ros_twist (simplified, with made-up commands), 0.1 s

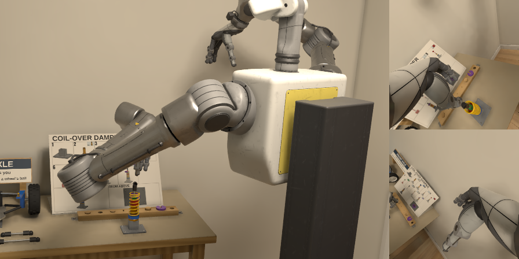R 524 -203 584, 0 0 -100, 100 0 0, 104, tips 9 -10 133, 25 112 135, 7 113 135, -11 113 131. L 567 96 211, -1 0 -100, -65 76 0, 45, tips 14 -20 134, 26 -81 135, 7 -82 136, -11 -45 67. Base. Camera -839 1092 734, 74 -64 -21, -65 -76 6

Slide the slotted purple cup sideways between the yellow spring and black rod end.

right_twist: {linear: {x: 0.002, y: -0.003, z: -0.001}, angular: {x: 0.00, y: 0.00, z: 0.00}}
right_gripper: {position: 0.104}
right_thumb: {thumb_x: 0.000, thumb_y: 0.000, thumb_z: 0.000}
right_index: {index_x: 0.000, index_y: 0.000, index_z: 0.000}
right_middle: {middle_x: 0.000, middle_y: 0.000, middle_z: 0.000}
right_ring: {ring_x: 0.000, ring_y: 0.000, ring_z: 0.000}
left_twist: {linear: {x: 0.081, y: -0.206, z: 0.001}, angular: {x: 0.02, y: 0.00, z: -1.00}}
left_gripper: {position: 0.045}
left_thumb: {thumb_x: 0.000, thumb_y: 0.000, thumb_z: 0.000}
left_index: {index_x: 0.000, index_y: 0.000, index_z: 0.000}
left_middle: {middle_x: 0.000, middle_y: 0.000, middle_z: 0.000}
left_ring: {ring_x: 0.000, ring_y: 0.000, ring_z: 0.000}
cmd_vel: {linear: {x: 0.000, y: 0.000}, angular: {z: 0.00}}
